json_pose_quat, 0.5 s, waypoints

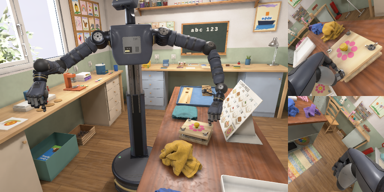R 578 -445 294, 0 -1 -100, 100 0 0, 0, tips 21 44 80, 17 48 125, 6 43 74, -10 40 66, -22 39 60. L 434 463 73, 0 0 -100, -76 65 0, 1, tips 29 -36 123, 15 -60 126, 7 -44 68, -10 -41 61, -21 -40 55. Base. Camera 1413 5 629, -94 4 -34, 6 100 -5
{"right": {"position": [0.578, -0.445, 0.294], "rotation": [0.002, 0.707, 0.707, -0.002], "gripper": 0.000, "thumb": [0.021, 0.044, 0.080], "index": [0.017, 0.048, 0.125], "middle": [0.006, 0.043, 0.074], "ring": [-0.010, 0.040, 0.066], "little": [-0.022, 0.039, 0.060]}, "left": {"position": [0.434, 0.463, 0.073], "rotation": [0.002, -0.421, 0.907, 0.001], "gripper": 0.001, "thumb": [0.029, -0.036, 0.123], "index": [0.015, -0.060, 0.126], "middle": [0.007, -0.044, 0.068], "ring": [-0.010, -0.041, 0.061], "little": [-0.021, -0.040, 0.055]}, "base": [0.000, 0.000, 0.000]}

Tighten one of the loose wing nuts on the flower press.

{"right": {"middle": [0.006, 0.044, 0.074], "ring": [-0.010, 0.040, 0.067]}, "left": {"position": [0.432, 0.461, 0.072], "rotation": [0.000, -0.527, 0.850, -0.002], "gripper": 0.000, "thumb": [0.016, -0.042, 0.122], "index": [0.017, -0.051, 0.123], "middle": [0.007, -0.044, 0.066], "ring": [-0.010, -0.042, 0.059], "little": [-0.021, -0.041, 0.053]}}
